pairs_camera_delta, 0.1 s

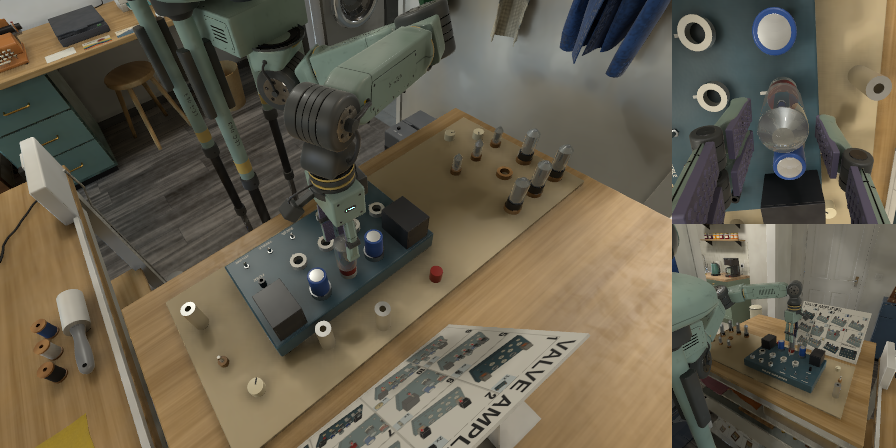R 13 27 606, 12 62 77, 50 64 -59, 47. Base. Camera 655, -12 -62 -77

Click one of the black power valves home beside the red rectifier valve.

position x=+4 y=-28 z=-27 rotation rx=+0.3 ry=+1.3 rz=+1.5 | base forward=+0 left=+0 turn_left=+0.0
